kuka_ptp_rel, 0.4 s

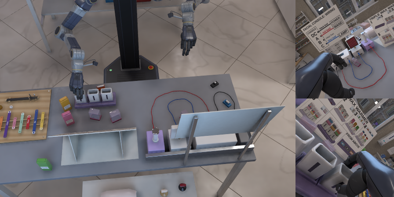R joints 54 51 -71 87 21 -56 22, 632 -295 96, 28 -15 -95, 96 5 27, 38, tips 15 15 124, 24 67 125, 7 68 126, -10 43 56, -22 42 51. L joints 87 81 -71 116 69 -59 35, 492 322 273, 31 -13 -94, -95 -5 -30, 62, tips 15 -8 124, 24 -85 126, 6 -85 125, -10 -40 66, -22 -39 60. Torso joints 559. Base. Camera 1639 39 1520, -55 4 -83, 8 100 -1

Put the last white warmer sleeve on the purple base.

R: PTP_REL {A1 -0.57, A2 2.22, A3 1.68, A4 1.37, A5 2.07, A6 -2.90, A7 -0.36}
R: GRIP(47.5)
R: SET_thumb({thumb_x -0.1, thumb_y -11.3, thumb_z 0.2})
R: SET_index({index_x 0.1, index_y 7.6, index_z 0.1})
R: SET_middle({middle_x 0.2, middle_y 7.6, middle_z 0.3})
L: GRIP(62.0)
